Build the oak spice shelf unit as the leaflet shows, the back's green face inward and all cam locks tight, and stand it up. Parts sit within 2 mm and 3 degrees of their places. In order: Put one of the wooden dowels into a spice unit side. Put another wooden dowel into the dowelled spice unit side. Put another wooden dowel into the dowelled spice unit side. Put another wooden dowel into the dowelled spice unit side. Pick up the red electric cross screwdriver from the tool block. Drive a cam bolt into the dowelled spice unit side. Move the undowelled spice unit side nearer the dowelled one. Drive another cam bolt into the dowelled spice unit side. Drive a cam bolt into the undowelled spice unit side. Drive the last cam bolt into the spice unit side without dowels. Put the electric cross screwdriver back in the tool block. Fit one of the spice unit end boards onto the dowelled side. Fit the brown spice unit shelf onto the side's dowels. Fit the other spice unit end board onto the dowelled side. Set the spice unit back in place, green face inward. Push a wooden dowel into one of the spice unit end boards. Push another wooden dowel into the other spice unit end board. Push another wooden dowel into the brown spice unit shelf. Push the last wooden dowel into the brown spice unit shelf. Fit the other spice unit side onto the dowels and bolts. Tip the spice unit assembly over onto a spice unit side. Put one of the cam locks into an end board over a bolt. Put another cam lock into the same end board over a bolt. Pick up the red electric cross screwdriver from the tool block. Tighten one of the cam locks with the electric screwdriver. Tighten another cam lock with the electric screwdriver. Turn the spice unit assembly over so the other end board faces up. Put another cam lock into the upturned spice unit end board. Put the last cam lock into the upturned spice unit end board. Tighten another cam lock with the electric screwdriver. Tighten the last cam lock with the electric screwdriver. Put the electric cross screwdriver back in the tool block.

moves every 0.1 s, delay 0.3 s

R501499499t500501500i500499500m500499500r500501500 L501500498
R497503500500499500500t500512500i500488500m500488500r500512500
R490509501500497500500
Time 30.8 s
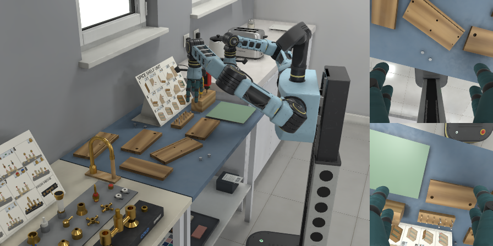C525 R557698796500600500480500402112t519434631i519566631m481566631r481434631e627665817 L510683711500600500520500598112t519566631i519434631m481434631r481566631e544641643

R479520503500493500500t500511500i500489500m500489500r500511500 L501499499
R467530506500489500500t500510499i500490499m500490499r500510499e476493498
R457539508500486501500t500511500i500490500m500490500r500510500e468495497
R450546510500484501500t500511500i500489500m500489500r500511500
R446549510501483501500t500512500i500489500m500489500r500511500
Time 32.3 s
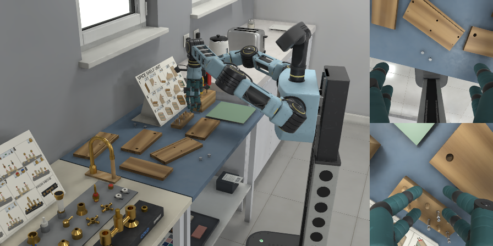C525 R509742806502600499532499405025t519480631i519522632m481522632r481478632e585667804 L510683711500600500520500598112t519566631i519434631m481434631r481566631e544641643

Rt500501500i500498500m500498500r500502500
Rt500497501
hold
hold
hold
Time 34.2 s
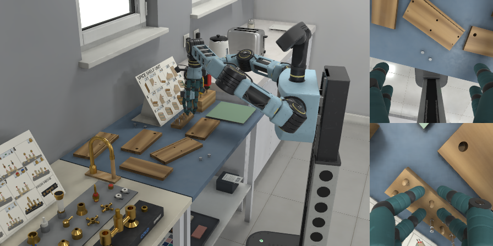C525 R505747807500600500535500406016t519484631i519516631m481516631r481484631e580671800 L510683711500600500520500598112t519566631i519434631m481434631r481566631e544641643

hold
hold
hold
R502499498t500501500i500499500m500499500r500502500
Rt500505500i500495500m500495500r500505500
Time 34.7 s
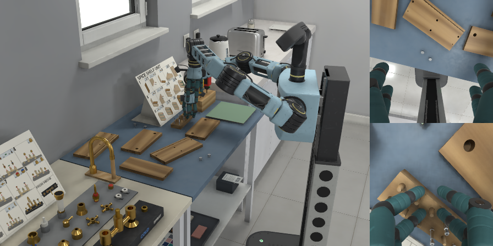C525 R505752807500600500535500407016t519484631i519516631m481516631r481484631e579674800 L510683711500600500520500598112t519566631i519434631m481434631r481566631e544641643

hold
R501499499t500505500i500495500m500495500r500505500
Rt500505500i500495500m500495500r500505500
Rt500505500i500495500m500495500r500505500
Rt500505500i500495500m500499500r500500499
R501496499t500501499i500498499m500496498r500504498 L500500493
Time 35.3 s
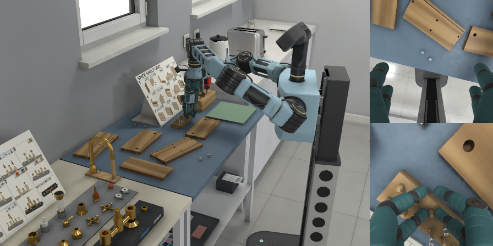C525 R505752806500600500535500406006t519489631i519511631m481511631r481489631e579674800 L510683711500600500520500598112t519566631i519434631m481434631r481566631e544641643

R501490499t500503498i500494497m500491496r500509496 L499499484
R501482499t500504498i500493496m500490496r500511496 L496498469
R501475498t500504498 L494497453
R502470493500499500500t500501500i500497499m500494498r500506498 L492497440
R502467485500498500500e502481499 L491497431
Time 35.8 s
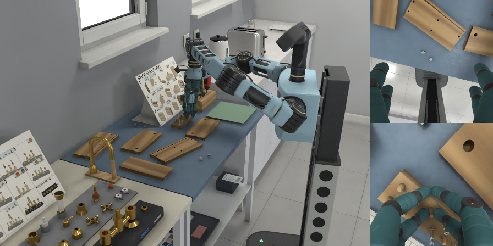C525 R505751807500600500535500406000t519493631i519507631m481510631r481490631e579674800 L510683710500600500520500598112t519566631i519434631m481434631r481566631e544641642

R504466473500497499500e504480499 L490497427
R505466461500496499500t500502499e504479498 L490497425
R506469449500495500500 L490497424
R506474441500494500500 L490497424
R507483436500493500500 L490497424e518510455
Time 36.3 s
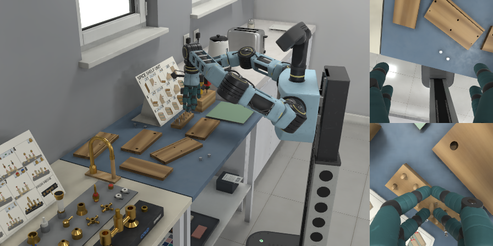C525 R505739803500600500537500407000t519493631i519506631m481510632r481490631e581667801 L507682686500600500520500598112t519566631i519434631m481434631r481566631e545642620

R508490434499493499500 L490497424
R508499433499493499500 L491497428
R507506433499494499500 L491497433
R507515436499494500500 L493498444
R507522440499494500500 L495498458
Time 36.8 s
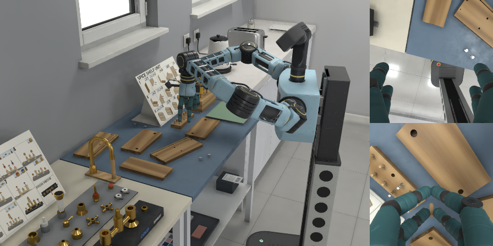C525 R508730779499600501545501411000t519493631i519506631m481510632r481490631e581660799 L502681654500600501520499598112t519566631i519434631m481434631r481566631e552646599

R506526448499494500500e480505478 L497498474
R505525458499495500500 L499498487
R504522472
R504519485499498500500
R502517494
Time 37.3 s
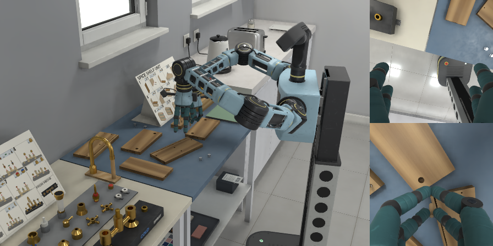C525 R510736752500600501553501415000t519493631i519506631m481510632r481490631e574660791 L499680632500600501520499598112t519566631i519434631m481434631r481566631e557651589

R502516498
R501513500
hold
hold
hold
